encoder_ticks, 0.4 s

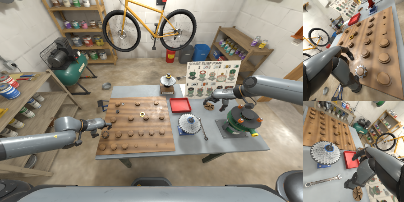R joints 58 100 -78 112 123 -36 -46, 504 -357 208, 0 -1 -100, 61 80 -1, 50, tips 16 1 124, 28 91 125, 6 44 75, -13 40 66. L joints 30 95 -81 123 45 -7 17, 409 299 70, 0 0 -100, -69 73 0, 34, tips 17 -12 111, 27 -80 112, 6 -44 75, -13 -40 67. Torso joints 797. Base. Head 0 50. Camera 127 0 707, 64 0 -77, 0 -100 0
2712,3186,1166,3325,3449,1639,1522,50,16,1,124,28,91,125,6,44,75,-13,40,66,2384,3124,1123,3447,2562,1970,2238,34,17,-12,111,27,-80,112,6,-44,75,-13,-40,67,797,0,0,2048,2047,2622

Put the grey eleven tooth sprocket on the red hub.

2712,3186,1166,3325,3449,1639,1522,50,17,2,124,28,91,125,6,44,75,-13,40,66,2344,3092,1150,3418,2527,1971,2253,34,17,-11,111,26,-80,112,6,-44,75,-13,-40,67,797,0,0,2048,2046,2622
